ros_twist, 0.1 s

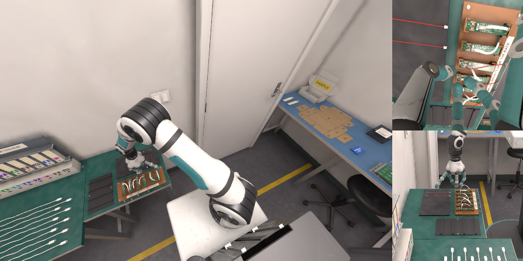R 496 332 899, 0 0 -100, -69 72 0, 20, tips 0 -17 146, 113 -37 129, 11 15 146, -11 15 147, -112 -36 130. Base. Camera 12 159 1731, 58 -26 -77, -40 -92 0

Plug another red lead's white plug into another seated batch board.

twist: {linear: {x: 0.035, y: -0.022, z: -0.020}, angular: {x: 0.02, y: 0.02, z: -1.99}}
gripper: {position: 0.020}
thumb: {thumb_x: 0.000, thumb_y: 0.000, thumb_z: 0.000}
index: {index_x: 0.000, index_y: 0.000, index_z: 0.000}
middle: {middle_x: 0.000, middle_y: 0.000, middle_z: 0.000}
ring: {ring_x: 0.000, ring_y: 0.000, ring_z: 0.000}
little: {little_x: 0.000, little_y: 0.000, little_z: 0.000}
cmd_vel: {linear: {x: 0.000, y: 0.000}, angular: {z: 0.00}}
